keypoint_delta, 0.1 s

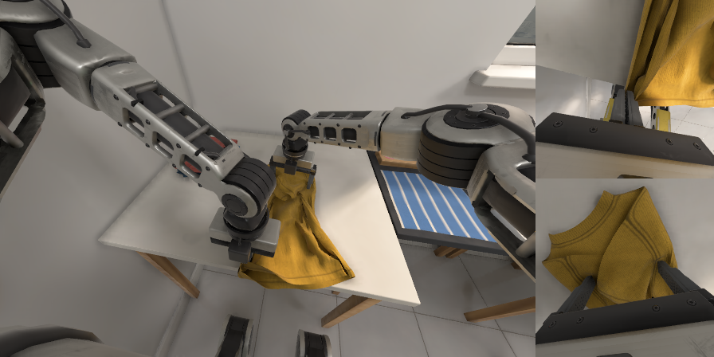R 77 422 418, 2 100 8, 95 0 -31, 110. L -48 378 154, -10 99 -1, 98 10 -20, 3. Base. Camera 439, 0 70 71, 100 0 0

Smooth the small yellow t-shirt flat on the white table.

R502503503498500507502500493 L503500498496500502504500501
